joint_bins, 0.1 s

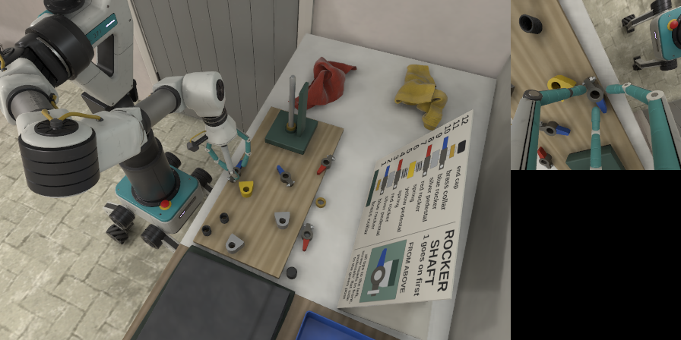R joints 116 24 -120 137 78 -64 -17, 433 3 32, 15 3 -99, -64 76 -8, 39, tips 0 -25 200, 23 13 200, -23 13 200. Torso joints 280. Camera 843 -463 937, -33 45 -83, 85 53 -5

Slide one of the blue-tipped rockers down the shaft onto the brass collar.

128 128 128 128 128 128 128 45 128 130 127 125 126 126 131 126 126 128
